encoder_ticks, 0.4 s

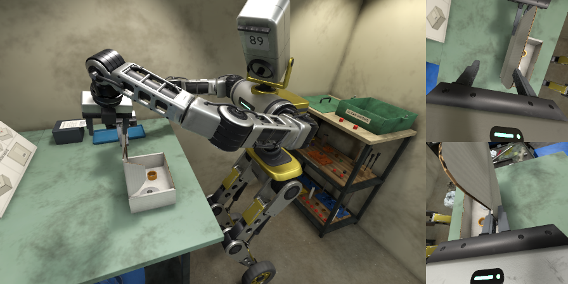R joints 80 34 -76 66 129 -69 -68, 560 -76 162, -1 82 -57, 100 1 0, 7. L joints 105 16 -80 50 106 -90 -50, 589 64 293, 15 -39 -91, -99 -5 -14, 73. Torso joints 346. Base. Camera 530 660 599, -35 -78 -52, -93 37 7
2961,2437,1188,2797,3512,1260,1271,7,3245,2234,1142,2622,3253,1030,1475,73,346,0,0,2048

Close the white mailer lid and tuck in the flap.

2962,2435,1189,2791,3514,1260,1274,0,3241,2215,1072,2702,3231,971,1534,74,346,0,0,2048
